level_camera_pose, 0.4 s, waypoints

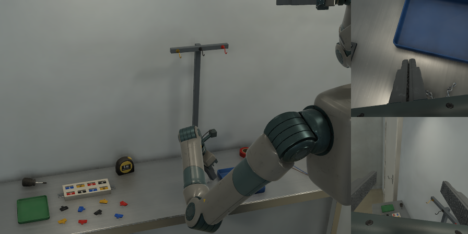R 333 393 1632, -99 7 8, 8 4 100, 128. L 163 1127 1710, 38 87 33, 63 2 -78, 1. Camera 1160, 1 45 89, 100 -2 0
R583598658401507508508504600128 L541782678538587533563502422001

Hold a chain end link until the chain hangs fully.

L532743679522570568585521451000
